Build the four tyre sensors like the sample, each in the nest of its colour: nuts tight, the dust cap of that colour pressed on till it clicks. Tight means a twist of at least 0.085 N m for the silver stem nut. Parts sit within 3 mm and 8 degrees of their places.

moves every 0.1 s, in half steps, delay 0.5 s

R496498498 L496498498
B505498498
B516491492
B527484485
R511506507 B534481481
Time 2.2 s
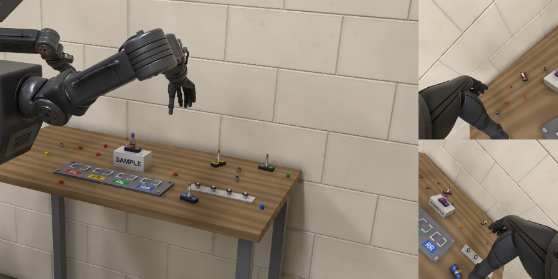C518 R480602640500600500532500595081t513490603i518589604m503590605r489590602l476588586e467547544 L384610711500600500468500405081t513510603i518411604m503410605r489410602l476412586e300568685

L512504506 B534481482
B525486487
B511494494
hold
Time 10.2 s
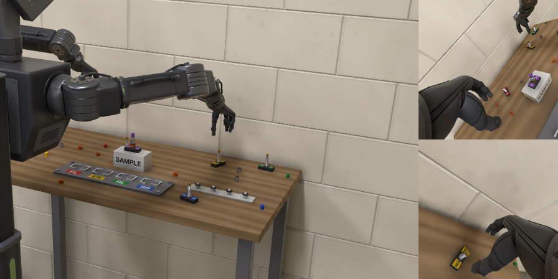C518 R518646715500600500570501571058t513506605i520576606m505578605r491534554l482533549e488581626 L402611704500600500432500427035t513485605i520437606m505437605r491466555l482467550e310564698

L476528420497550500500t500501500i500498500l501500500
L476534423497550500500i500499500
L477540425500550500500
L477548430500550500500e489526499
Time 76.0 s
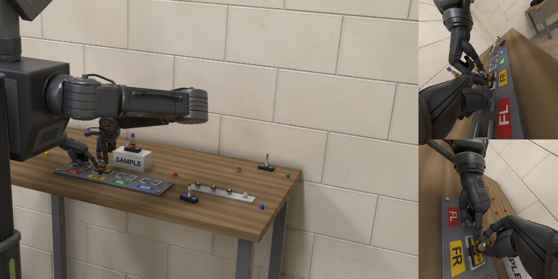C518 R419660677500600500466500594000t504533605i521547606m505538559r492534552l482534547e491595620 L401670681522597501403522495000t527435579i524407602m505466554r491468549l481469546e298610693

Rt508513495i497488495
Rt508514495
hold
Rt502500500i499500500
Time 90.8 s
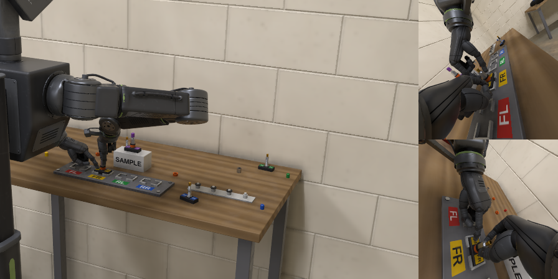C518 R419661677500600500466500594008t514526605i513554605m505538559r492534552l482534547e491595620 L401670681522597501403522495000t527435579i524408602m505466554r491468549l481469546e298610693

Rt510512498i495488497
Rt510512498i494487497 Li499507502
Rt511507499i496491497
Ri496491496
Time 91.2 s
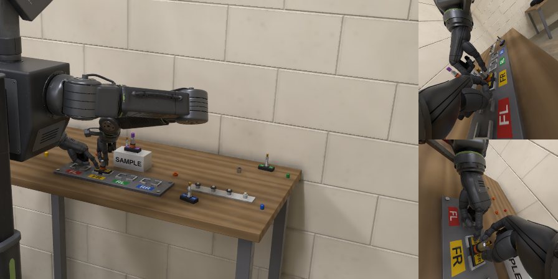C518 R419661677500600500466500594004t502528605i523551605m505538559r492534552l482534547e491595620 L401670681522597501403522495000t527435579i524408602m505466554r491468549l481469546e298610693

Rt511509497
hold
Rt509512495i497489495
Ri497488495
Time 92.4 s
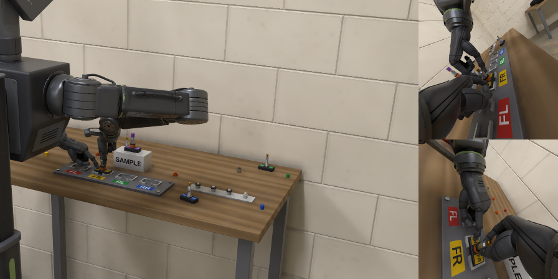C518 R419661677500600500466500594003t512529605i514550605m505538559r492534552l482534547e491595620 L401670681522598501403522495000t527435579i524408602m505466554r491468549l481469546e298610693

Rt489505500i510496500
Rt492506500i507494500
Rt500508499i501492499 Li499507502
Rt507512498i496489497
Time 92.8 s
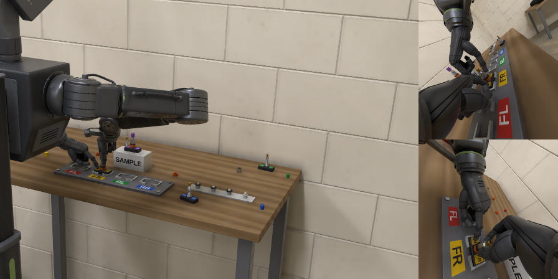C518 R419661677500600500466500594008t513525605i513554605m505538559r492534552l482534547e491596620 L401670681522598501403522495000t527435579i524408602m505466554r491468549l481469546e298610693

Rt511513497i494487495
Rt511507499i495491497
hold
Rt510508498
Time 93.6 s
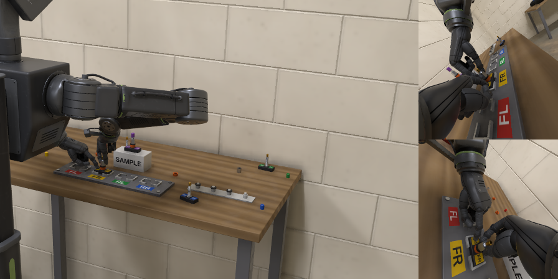C518 R419661677500600500466500594000t505533605i520548605m505538559r492534552l482534547e491596620 L401670681522597501403522495000t527435579i524408602m505466554r491468549l481469546e298610693

Rt507514495i499487495
hold
Rt502500500i498501500
Rt502496499i499504500
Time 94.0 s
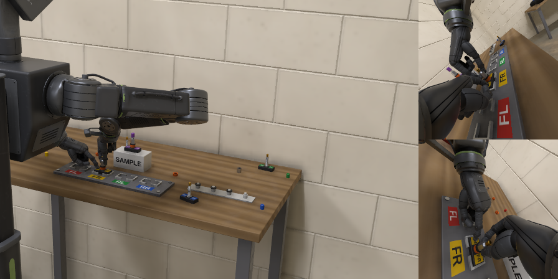C518 R419661677500600500466500594001t509530605i517550606m505538559r492534552l482534547e491596620 L401670681522597501403522495000t527435579i524408602m505466554r491468549l481469546e298610693

Ri499505500
Rt497497500i502503500
Rt492500500i507501500
Rt489503500i510497500
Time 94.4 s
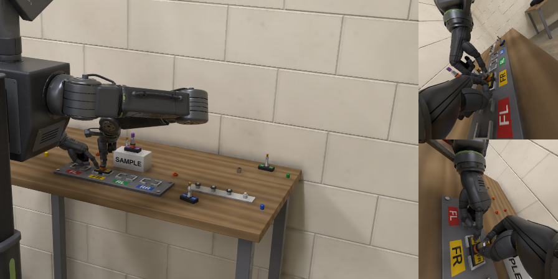C518 R419661677500600500466500594003t513529605i514550605m505538559r492534552l482534547e491596620 L401670681522597501403522495000t527435579i524408602m505466554r491468549l481469546e298610693

Rt490506500i509495500 Li499507503
Rt497507500i504493499
Rt505510499i498490498
Rt510513498i494487496 Li499507502
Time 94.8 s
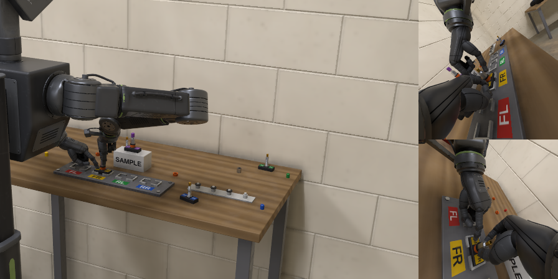C518 R419661677500600500466500594009t512525605i514555606m505538559r492534552l482534547e491596620 L401670681522598501403522495000t527435579i524408602m505466554r491468549l481469546e298610693

Rt511508499i494490497 Li499506502
hold
Rt510508498i496491496 Li499507502
Rt509510497
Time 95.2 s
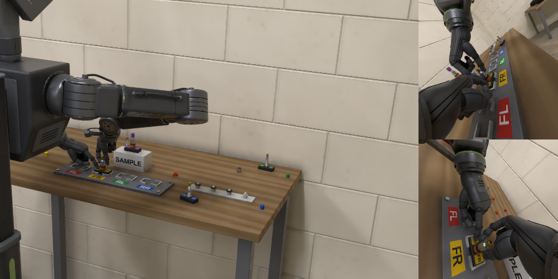C518 R419661677500600500466500594002t502529605i524550605m505538559r492534552l482534547e491596620 L401670681522597501403522495000t527435579i524407602m505466554r491468549l481469546e298610693

Rt509511496
Rt508512495i498489495
Rt508513495i498488495
Rt507514495
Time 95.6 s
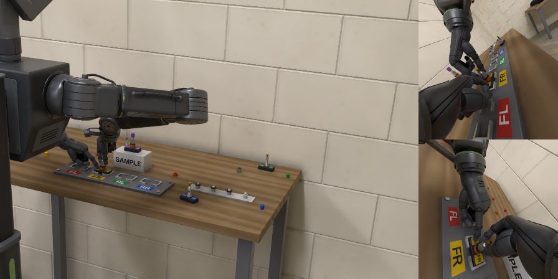C518 R419661677500600500466500594000t507531606i519549606m505538559r492534552l482534547e491595620 L401670681522597501403522495000t527435579i524407602m505466554r491468549l481469546e298610693

Li500507502
Rt502500499i498501500
Rt501498499i498503500
Rt501496500i498505500
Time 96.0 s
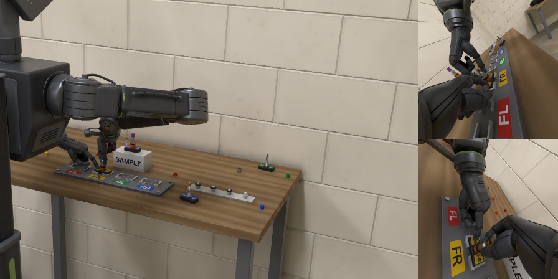C518 R419661677500600500466500594002t510529605i516550606m505538559r492534552l482534547e491596620 L401670681522597501403522495000t527435579i524408602m505466554r491468549l481469546e298610693

Rt499497500i500503500 Li499507503
Rt495499500i505502500
Rt490502500i509498500
Rt489505500i510495500
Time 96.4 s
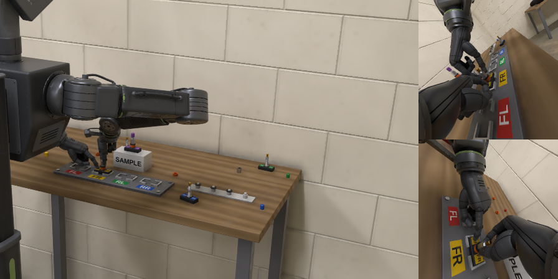C518 R419661677500600500466500594004t512528605i514551606m505538559r492534552l482534547e491596620 L401670681522597501403522495000t527435579i524408602m505466554r491468549l481469546e298610693

Rt494506500i506494500 Li500506502
Rt502509499i500492498
Rt509512498i496488496
Rt510513498i494487496
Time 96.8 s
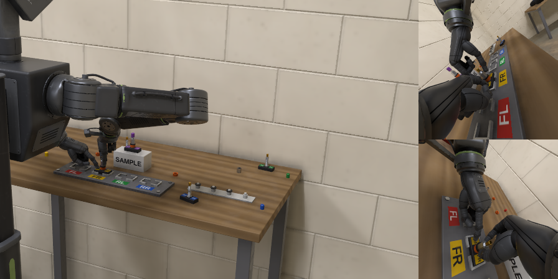C518 R419661677500600500466500594009t510525605i516555606m505538559r492534552l482534547e491596620 L401670681522597501403522495000t527435579i524407602m505466554r491468549l481469546e298610693

Rt510507499i495491497
Rt511507499
Rt511509497 Li499506502
Ri497490495
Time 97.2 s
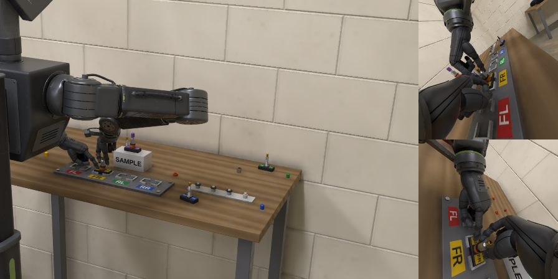C518 R419661677500600500466500594000t504532605i523548605m505538559r492534552l482534547e491596620 L401670681522597501403522495000t527435579i524407602m505466554r491468549l481469546e298610693

Rt509511496i497489495
Rt509512495i497488495 Li499507502
Rt508513495
Rt507514495
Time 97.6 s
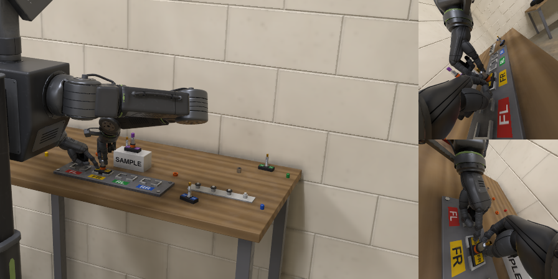C518 R419661677500600500466500594000t506531605i520549606m505538559r492534552l482534547e491595620 L401670681522597501403522495000t527435579i524407602m505466554r491468549l481469546e298610693

hold
Rt502499500i498502500
Rt502496500i498505500
Rt501496500
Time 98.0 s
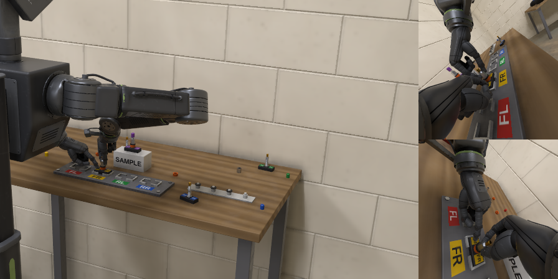C518 R419661677501600500466500594002t510529605i516550605m505538559r492534552l482534547e491596620 L401670681522597501403522495000t527435579i524408602m505466554r491468549l481469546e298610693

Rt497498500i503503500
Rt491501500i507499500
Rt489504500i510496500
Rt492506500i508494500
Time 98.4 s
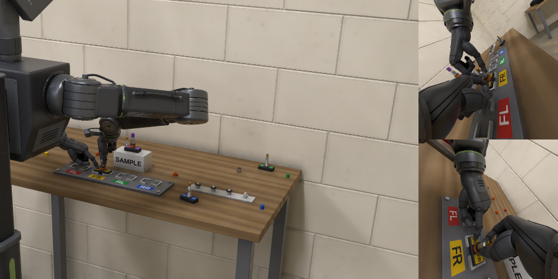C518 R419661677500600500466500594003t512529605i515551606m505538559r492534552l482534547e491596620 L401670681522597501403522495000t527435579i524408602m505466554r491468549l481469546e298610693

Rt498507499i502493499
Rt506511498i496490497
Rt510513498i494487496
Rt511507499i495490497
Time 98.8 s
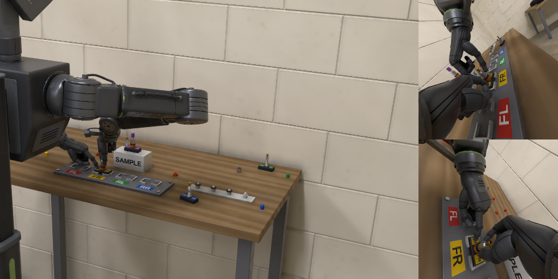C518 R419661677500600500466500594008t510525605i516555606m505538559r492534552l482534547e491596620 L401670681522597501403522495000t527435579i524408602m505466554r491468549l481469546e298610693

Rt511507499
Rt511508498
Rt510510497i497490496
Rt509511496i497489495
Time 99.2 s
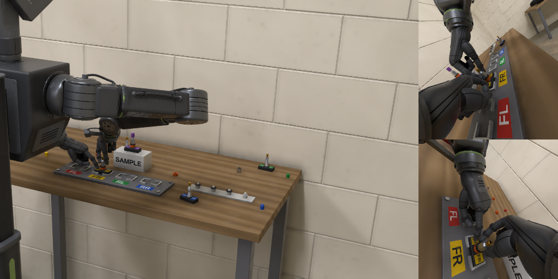C518 R419661677500600500466500594000t504533604i522548605m505538559r492534552l482534547e491596620 L401670681522597501403522495000t527435579i524408602m505466554r491468549l481469546e298610693

Rt509512495
Rt508513495i497488495
Ri498487495 Li500507502
Rt507514495
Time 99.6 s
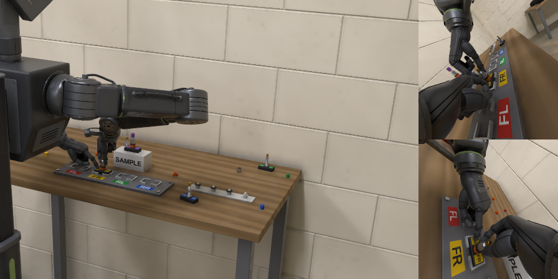C518 R419661677500600500466500594000t507531606i520549606m505538559r492534552l482534547e491595620 L401670681522598501403522495000t527435579i524408602m505466554r491468549l481469546e298610693

Rt503500500i499501500
Rt502497500i498504500
Rt502496500i498505500
R499500498t499497499i501503499
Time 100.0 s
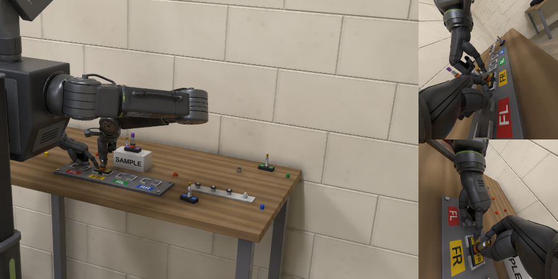C518 R419661677500600500466500594002t510529605i515550606m505538559r492534552l482534547e491596620 L401670681522597501403522495000t527435579i524408602m505466554r491468549l481469546e298610693

Rt494499500i506501500
Rt490503500i510497500 Li499507503
Rt490505500i510495500
Rt495507499i505494499
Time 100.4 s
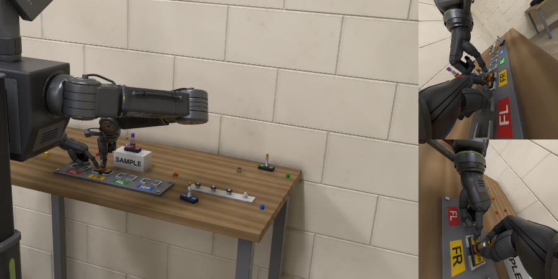C518 R419661677500600500466500594006t513527605i513553606m505538559r492534552l482534547e491596620 L401670681522598501403522495000t527435579i524408602m505466554r491468549l481469546e298610693

Rt503509499i499491498
Rt509512498i494488496 Li499507502
Rt510512498i494487496
Rt510507499i495491497
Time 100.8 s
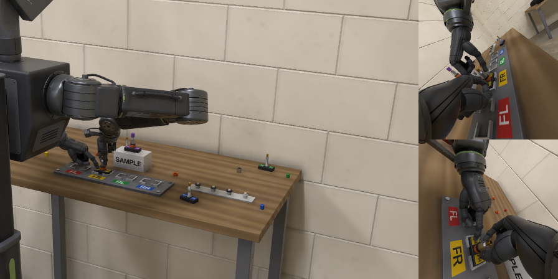C518 R419661677500600500466500594008t508525605i519554606m505538559r492534552l482534547e491596620 L401670681522598501403522495000t527435579i524408602m505466554r491468549l481469546e298610693

Rt510508499
R502500499t510508498
Rt510510497i497490496
Rt510511495i497489495
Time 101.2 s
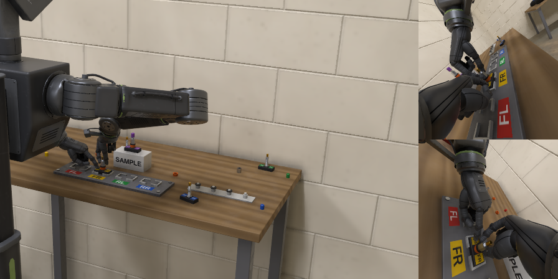C518 R419661677500600500466500594000t504533605i522547605m505538559r492534552l482534547e491596620 L401670681522597501403522495000t527435579i524408602m505466554r491468549l481469546e298610693

Rt510512495i497488495
Ri497487495
hold
Rt508514495
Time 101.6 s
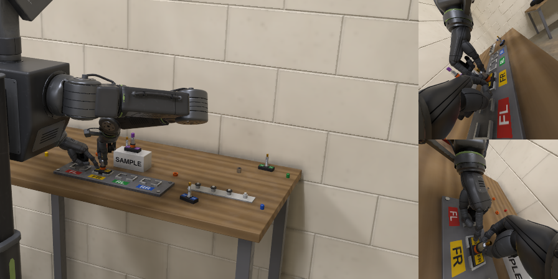C518 R419661677500600500466500594000t507531605i519549606m505538559r492534552l482534547e491596620 L401670681522597501403522495000t527435579i524408602m505466554r491468549l481469546e298610693

Rt504509497i500491497
Rt504500499i500500499
Rt502494500i499505500
hold
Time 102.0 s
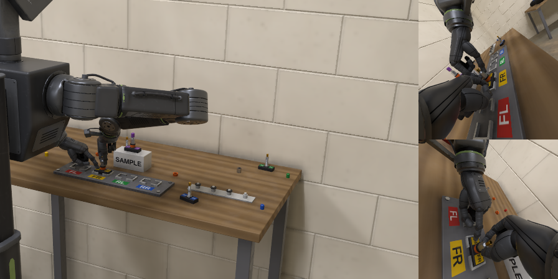C518 R419661677500600500466500594002t509529605i515550606m505538559r492534552l482534547e491596620 L401670681522597501403522495000t527435579i524407602m505466554r491468549l481469546e298610693

Li500507502
Rt500499500i500501500
hold
hold
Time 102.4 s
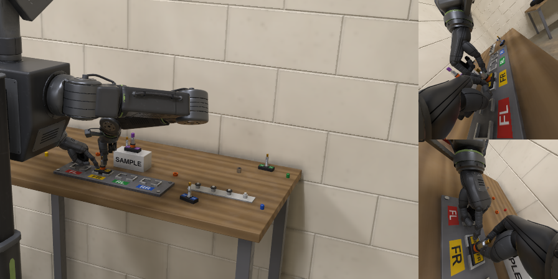C518 R420661677501600500466500594002t512530604i513551605m505538559r492534552l482534547e491596620 L401670681522597501403522495000t527435579i524408602m505466554r491468549l481469546e298610693

Rm500500501r500500501l500500501
Rt499499500m500500502r500500502l500499502
Rl500499502
Rt500498500i500501500r500500502
Rm500500501l500500501 Li499507503
R499500498501494502500t500499500i500501500
R497500500501480502500r500499501
R497500500500468500500m500499501
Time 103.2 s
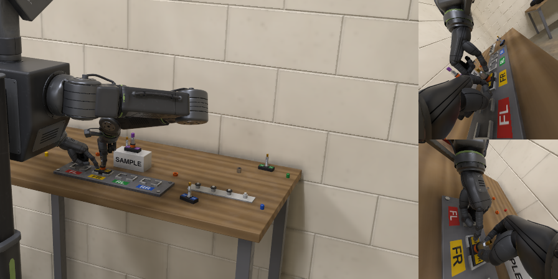C518 R419661677500600500466500594009t513524604i513555605m505538560r492534553l482533549e491596620 L401670681522597501403522495000t527435579i524408602m505466554r491468549l481469546e298610693

R497498500500462500500e501464507 Li499506502
R499498498500460500500
R499498498500458500500
R500498500500466500500
R500498500500478500500
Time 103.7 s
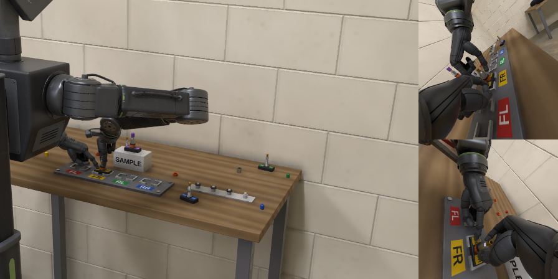C518 R419661677500600500458500591011t513523604i513556606m505537561r492534555l482533550e491594619 L401670681522597501403522495000t527435579i524408602m505466554r491468549l481469546e298610693

Li500506502
hold
Rt500505500i500494500
hold
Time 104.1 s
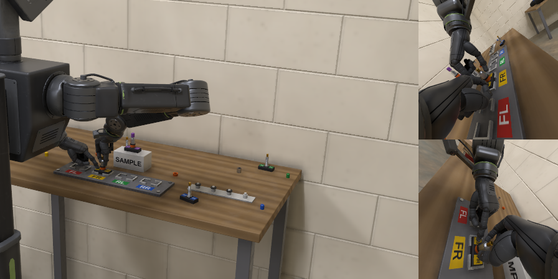C518 R419661677500600500438500579011t513523604i513556606m505537562r492533556l482533550e491588621 L401670681522597501403522495000t527435579i524407602m505466554r491468549l481469546e298610693

Ri501494500
Rt500504500i501494500
Rt500504499i501495499
Rt501513496i502486495m500500499r500501498l500500499 Li499506501
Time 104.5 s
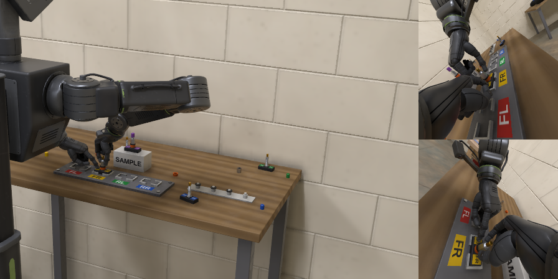C518 R419661677500600500435500576010t513523604i513555606m505537562r492533556l482533550e491587621 L401670681522597501403522495000t527435579i524407602m505466554r491468549l481469546e298610693

Rt502522491i504478489m500500497r500500497l501500498
Rt503525489i505476487
R499500498500508500500t503525489i505475488m500500497r500500498l501500498 Li499507502
R499500498500522500500m500500497r500500498l501500498
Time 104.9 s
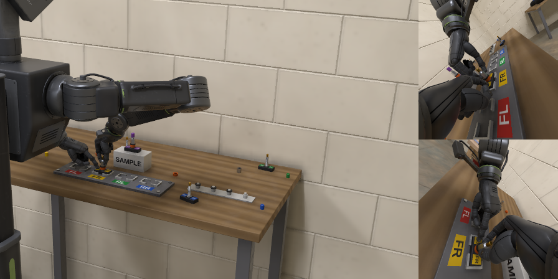C518 R419661677500600500435500576004t513527605i513550606m505537562r492533556l482533550e491587621 L401670681522597501403522495000t527435579i524407602m505466554r491468549l481469546e298610693

R500498497500536500500r500500498
R502500499500544500500t504525489m500500497r500500498l500500498 Li499508503
R502500499500546500500
R502500499501548502500m500500498r500500498l500500498
R502498499501548502500t507525489m500500498r500500498
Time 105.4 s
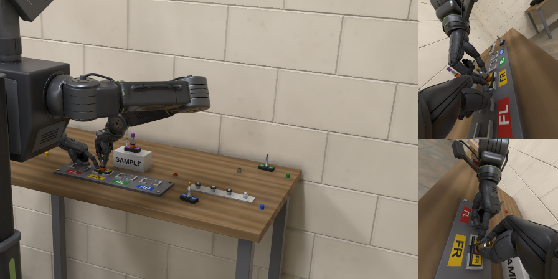C518 R419661677500600500437500577002t512528604i513549605m505537559r492534553l483533548e491588621 L401671681522598501403522495000t527435579i524408601m505466554r491468549l481469546e298610693

R502498499500548500500 Li500507503
R502498499500548500500
R502498499502546499500m500501499r500501499l500501499
R502500499502546499500e481520524
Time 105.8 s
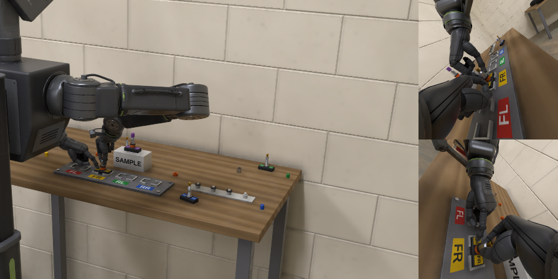C518 R419661677500600500454500589002t510529604i513549606m506537556r492534551l482533546e491593620 L401670681522598501403522495000t527435579i524407601m505466554r491468549l481469546e298610693

R502500499502546499500t510525489e479510531
R502498499500548500500e477498538
R502498499500548500500r499501499l500501499e474490544
R500500497500548500500e464456563
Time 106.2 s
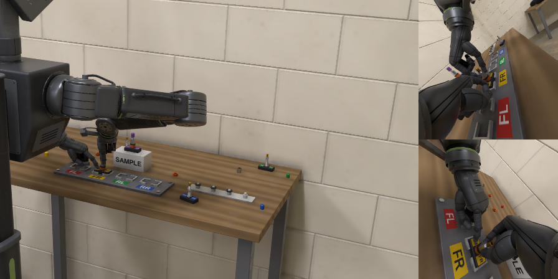C518 R419661677499600500483500599002t509529604i514549606m506537554r492533549l482533544e489599622 L401670681522598501403522495000t527435579i524407602m505466554r491468549l481469546e298610693

R499500496499546498500e453416580
R502498496499540498500t512525489i504476488r500501499e454404575
R503498497 Li499507502
Rt508513496i502487495
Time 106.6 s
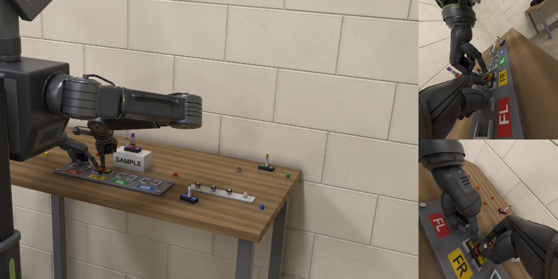C518 R419661677499600500509500600002t508528604i514548606m506538553r492534548l482534543e486600627 L401670681522597501403522495000t527435579i524407602m505466554r491468549l481469546e298610693

Rt501500500i499500500r500499500
Rt500499500i499501500 Li499508502
Rt500498500i499502500
Rt500498500i499501499
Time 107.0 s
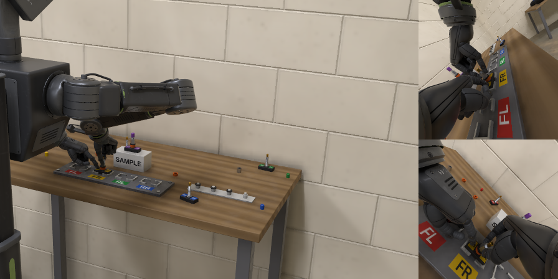C518 R418661677499600500533500594002t507529604i514548606m506538553r491535547l482535543e479588638 L401670681522597501403522495000t527435579i525407602m505466554r491468549l481469546e298610693

Rt501497500i500501499 Li499508503
Rt503495500i499505499m500499503r500500503l500499502 Li499508503
Rt504496500i499505499r500499503l500498505
Rm500499506r500499506l500499503
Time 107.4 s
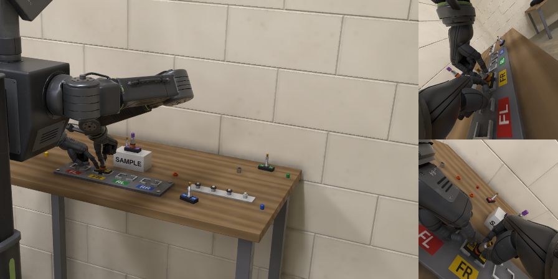C518 R419661677500600500536500593005t507527604i514551606m506538553r492535547l482535543e478587639 L401670681522597501403522495000t527435579i524408602m505466554r491468549l481469546e298610693

Rt503500500i500501500m500499506
Rl501500501
Rr500500502
Rm500500502r500500502
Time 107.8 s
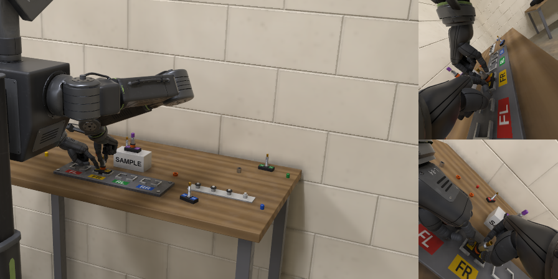C518 R419661677500600500536500593010t509523604i513555605m506537555r492534548l482534544e478587639 L401670681522597501403522495000t527435579i524408602m505466554r491468549l481469546e298610693

Rl500500501
Rl500500501
Rl500500501
R499496498l500500501 L499504498i500508503
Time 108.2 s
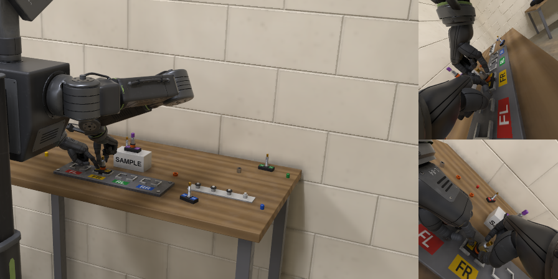C518 R419661677500600500536500593011t512523604i513557605m506536561r492533554l482533547e478587639 L401670681522597501403522495000t527435579i524408602m505466554r491468549l481469546e298610693

R499484498l500500501e495474504 L499494498e506500500
R500466497t500495500i499504500l500500502e492448507 L497482500e502486506
R500452497t500491500i499508500e491430505 L494466500i500507502
R502442499500498500500e495430497 L489450502i499507501
R505432506500488500500i500504500 L475438508i500497499
R513426515500476500500 L462432514i500493498
R528426532500464500500 L448436519i501492498
